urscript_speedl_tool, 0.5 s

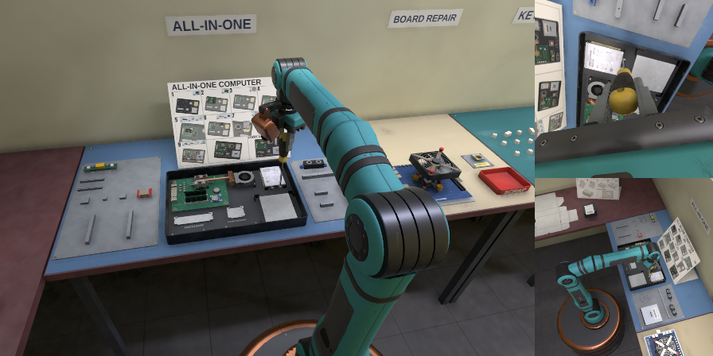R 72 600 861, 0 100 0, 64 0 -77, 31. Camera 786, 2 65 76, 100 -3 0

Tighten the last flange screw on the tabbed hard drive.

speedl(in_tool([-0.005, 0.007, 0.008, 0.00, 0.00, 1.63]), a=5)
rq_move(205)
